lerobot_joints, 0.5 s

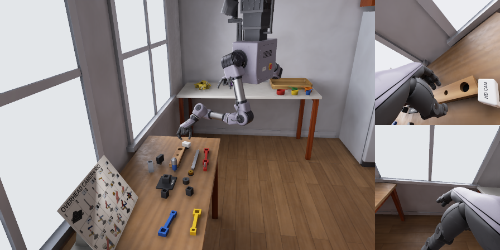R joints -4 56 116 74 -59 18, 461 -351 298, -8 46 -88, 98 17 0, 96, tips 15 -12 123, 26 105 124, 5 106 125, -11 40 66, -27 38 60. L joints -23 2 112 -40 -73 56, 296 393 129, -11 21 -97, -62 -78 -10, 44, tips 15 -18 124, 23 -76 125, 5 -77 125, -11 -40 66, -27 -37 60. Torso joints 654. Base. Camera -807 1608 897, 61 -69 -38, -76 -65 -5
{"right_j1.pos": -4.0, "right_j2.pos": 55.6, "right_j3.pos": 116.0, "right_j4.pos": 73.7, "right_j5.pos": -58.6, "right_j6.pos": 17.9, "right_grip.pos": 100, "right_thumb_x.pos": 15.0, "right_thumb_y.pos": -12.3, "right_thumb_z.pos": 123.0, "right_index_x.pos": 25.9, "right_index_y.pos": 105.4, "right_index_z.pos": 124.4, "right_middle_x.pos": 5.0, "right_middle_y.pos": 106.3, "right_middle_z.pos": 125.3, "right_ring_x.pos": -11.3, "right_ring_y.pos": 40.1, "right_ring_z.pos": 66.2, "right_little_x.pos": -27.0, "right_little_y.pos": 37.5, "right_little_z.pos": 59.5, "left_j1.pos": -23.3, "left_j2.pos": 2.2, "left_j3.pos": 111.6, "left_j4.pos": -40.1, "left_j5.pos": -73.1, "left_j6.pos": 56.0, "left_grip.pos": 46, "left_thumb_x.pos": 15.2, "left_thumb_y.pos": -17.6, "left_thumb_z.pos": 124.3, "left_index_x.pos": 23.1, "left_index_y.pos": -76.1, "left_index_z.pos": 125.3, "left_middle_x.pos": 5.0, "left_middle_y.pos": -76.6, "left_middle_z.pos": 125.0, "left_ring_x.pos": -11.3, "left_ring_y.pos": -39.8, "left_ring_z.pos": 65.8, "left_little_x.pos": -27.0, "left_little_y.pos": -37.5, "left_little_z.pos": 59.6, "t1.pos": 654.4, "forward.pos": 0.0, "left.pos": 0.0, "turn_left.pos": 0.0}

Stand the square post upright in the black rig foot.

{"right_j1.pos": -3.9, "right_j2.pos": 55.6, "right_j3.pos": 116.0, "right_j4.pos": 73.6, "right_j5.pos": -58.7, "right_j6.pos": 17.9, "right_grip.pos": 100, "right_thumb_x.pos": 15.0, "right_thumb_y.pos": -12.0, "right_thumb_z.pos": 123.1, "right_index_x.pos": 25.9, "right_index_y.pos": 105.4, "right_index_z.pos": 124.4, "right_middle_x.pos": 5.0, "right_middle_y.pos": 106.3, "right_middle_z.pos": 125.3, "right_ring_x.pos": -11.2, "right_ring_y.pos": 39.7, "right_ring_z.pos": 66.2, "right_little_x.pos": -27.0, "right_little_y.pos": 37.5, "right_little_z.pos": 59.4, "left_j1.pos": -37.2, "left_j2.pos": 4.6, "left_j3.pos": 108.1, "left_j4.pos": -43.0, "left_j5.pos": -57.3, "left_j6.pos": 49.5, "left_grip.pos": 35, "left_thumb_x.pos": 15.3, "left_thumb_y.pos": -21.9, "left_thumb_z.pos": 124.1, "left_index_x.pos": 22.9, "left_index_y.pos": -72.4, "left_index_z.pos": 125.2, "left_middle_x.pos": 5.0, "left_middle_y.pos": -72.8, "left_middle_z.pos": 124.9, "left_ring_x.pos": -11.2, "left_ring_y.pos": -40.4, "left_ring_z.pos": 66.1, "left_little_x.pos": -27.0, "left_little_y.pos": -37.5, "left_little_z.pos": 59.1, "t1.pos": 654.4, "forward.pos": 0.0, "left.pos": 0.0, "turn_left.pos": 0.0}
